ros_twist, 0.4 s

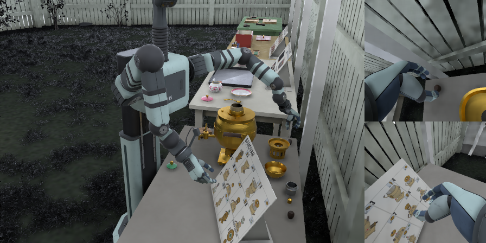R 473 -188 932, 36 73 -58, 70 -62 -35, 20, tips 12 17 104, 13 62 105, 5 37 62, -8 33 56. L 447 594 811, 3 -5 -100, -48 -88 3, 44, tips 12 -11 105, 20 -68 106, 6 -67 105, -8 -34 56. Base. Camera 1010 -989 1611, -58 69 -44, 76 65 0

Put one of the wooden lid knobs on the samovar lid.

right_twist: {linear: {x: 0.000, y: 0.000, z: 0.000}, angular: {x: 0.00, y: 0.00, z: 0.00}}
right_gripper: {position: 0.020}
right_thumb: {thumb_x: 0.000, thumb_y: 0.000, thumb_z: 0.000}
right_index: {index_x: 0.000, index_y: 0.000, index_z: 0.000}
right_middle: {middle_x: 0.000, middle_y: 0.000, middle_z: 0.000}
right_ring: {ring_x: 0.000, ring_y: 0.000, ring_z: 0.000}
left_twist: {linear: {x: -0.038, y: 0.095, z: -0.088}, angular: {x: 0.10, y: 0.11, z: 0.13}}
left_gripper: {position: 0.044}
left_thumb: {thumb_x: 0.000, thumb_y: 0.000, thumb_z: 0.000}
left_index: {index_x: 0.000, index_y: 0.000, index_z: 0.000}
left_middle: {middle_x: 0.000, middle_y: 0.000, middle_z: 0.000}
left_ring: {ring_x: 0.000, ring_y: 0.000, ring_z: 0.000}
cmd_vel: {linear: {x: 0.000, y: 0.000}, angular: {z: 0.000}}
